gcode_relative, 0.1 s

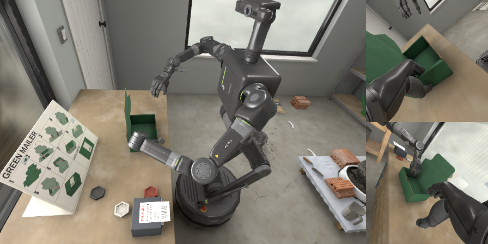R 390 -226 957, 20 28 -94, 53 78 34, 79, tips 15 0 124, 21 94 125, 4 94 125, -13 93 122, -28 94 107. L 479 93 832, 1 -13 -99, -3 99 -13, 4, tips 15 -35 124, 22 -55 125, 5 -54 125, -12 -54 121, -27 -55 109. Base. Camera 408 788 1624, -13 -74 -66, -99 10 9

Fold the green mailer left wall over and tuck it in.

T1 G91 G1 X0.0 Y0.0 Z0.0 A0.0 B0.0 C0.0 S78.8
T2 G91 G1 X0.0 Y0.0 Z0.0 A0.0 B0.0 C0.0 S0.0
T2 M100 (thumb) 0.6 -1.5 -0.5
M100 (base) 1.0 7.8 0.0
